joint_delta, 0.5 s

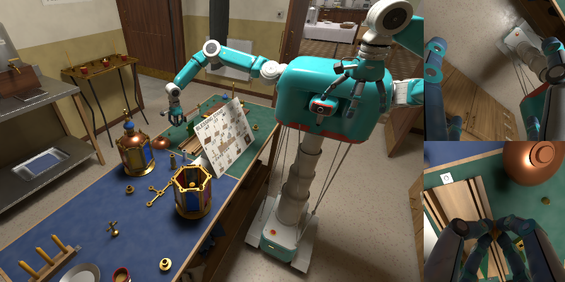R joints 50 106 -97 78 -57 50 -61, 249 -727 948, 0 -1 -100, -86 -51 1, 10, tips 0 -11 123, 12 0 123, 0 12 123, -11 0 123. L joints 114 35 -59 74 -67 115 -17, 414 67 1359, 0 0 -100, 0 -100 0, 126, tips 0 73 123, 73 0 123, 0 -73 123, -73 0 123. Torso joints 541. Base. Camera 1093 7 1645, -69 -40 -60, -50 87 -1

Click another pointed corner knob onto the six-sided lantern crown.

R654434500548373592803490t500517489i474500483m500477484r526500482 L501500500499500500500500 B500500500
